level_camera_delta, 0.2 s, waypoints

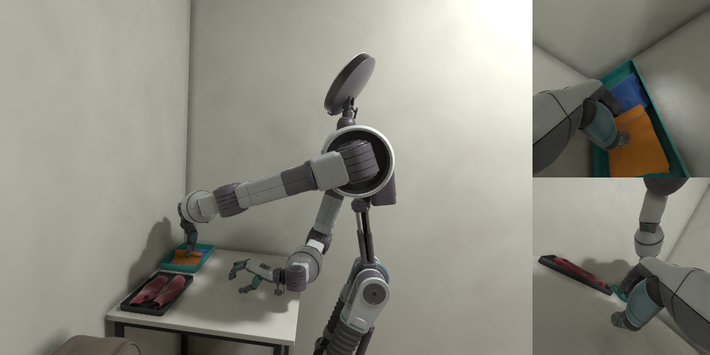R -78 641 1394, -65 70 31, -62 -72 31, 44, tips 21 26 154, 30 90 155, 6 90 155. L -351 658 1744, -9 97 -20, 5 -20 -98, 28, tips 22 -33 154, 30 -81 155, 6 -82 154. Base. Camera 704, 1 14 99, 100 -6 0

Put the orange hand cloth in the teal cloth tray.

R500500500500500500501t500500500i500500500m500500500 L500500502500500500491t500495500i500505500m500505500 B500500500
